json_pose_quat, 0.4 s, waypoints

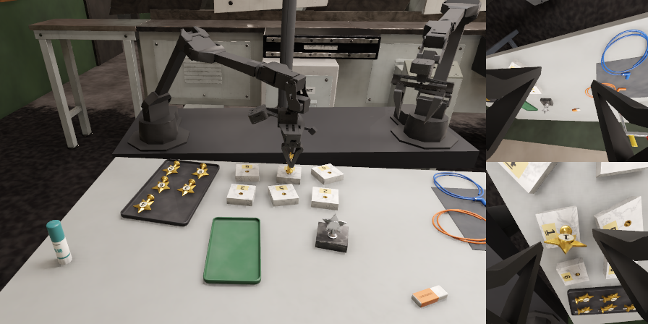R 369 -50 71, 0 -1 -100, 100 -9 0, 66. L 302 287 159, 30 -22 -93, 58 81 0, 66. Camera 1206 -180 526, -87 0 -49, 1 100 0
{"right": {"position": [0.369, -0.050, 0.071], "rotation": [0.006, 0.738, 0.675, -0.003], "gripper": 0.066}, "left": {"position": [0.302, 0.287, 0.159], "rotation": [0.181, 0.299, 0.935, -0.058], "gripper": 0.066}}

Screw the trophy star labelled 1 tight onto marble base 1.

{"right": {"rotation": [0.005, 0.426, 0.905, -0.002]}, "left": {"rotation": [0.177, 0.303, 0.934, -0.059]}}
